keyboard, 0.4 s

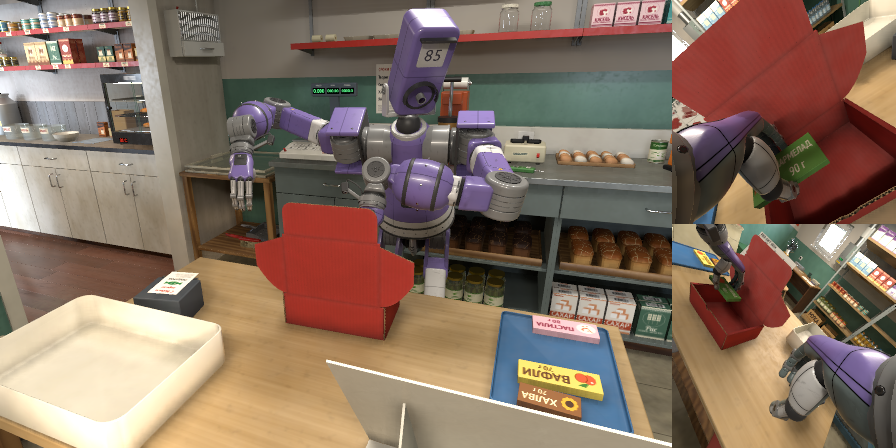R -255 358 1164, -2 100 -1, 7 -1 -100, 37, tips 15 21 125, 21 73 125, 4 73 125, -13 73 121. L 42 446 923, 1 100 0, 35 -1 94, 47, tips 14 -15 124, 21 -77 126, 4 -77 125, -12 -76 122. Base. Camera 580, -1 34 94, 100 3 0

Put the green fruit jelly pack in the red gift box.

L> a35 f62 w8 q1 x14
